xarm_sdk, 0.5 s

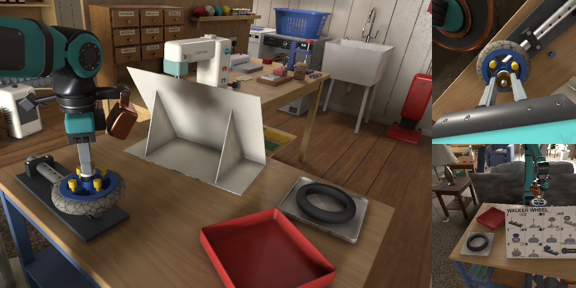R 383 247 146, 0 0 -100, 12 99 0, 29. Camera 337 -352 488, 45 77 -45, 88 -47 7
arm.set_servo_cartesian([382.7, 247.4, 146.4, -180.0, 0.3, 173.4])
arm.set_gripper_position(223)

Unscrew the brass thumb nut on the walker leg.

arm.set_servo_cartesian([381.9, 247.2, 146.5, -180.1, -0.3, 242.6])
arm.set_gripper_position(6)
